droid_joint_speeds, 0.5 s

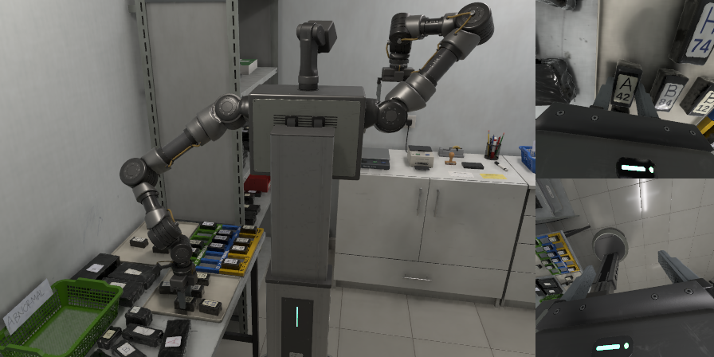R joints -17 137 55 132 -73 50 170, 339 -307 1389, 0 0 -100, 0 -100 0, 110. L joints -31 56 -102 99 52 -34 -31, -174 386 784, 0 0 -100, 100 -7 0, 37. Torso joints 906. Base. Camera -1336 -99 1729, 91 15 -37, 16 -99 -1

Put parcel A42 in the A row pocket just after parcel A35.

[0.00, 0.00, 0.00, 0.00, 0.00, 0.00, 0.00, 0.00, -0.07, 0.10, -0.02, 0.23, 0.17, -0.02, -0.19, 0.69, 0.000, 0.000, 0.000, 0.000]
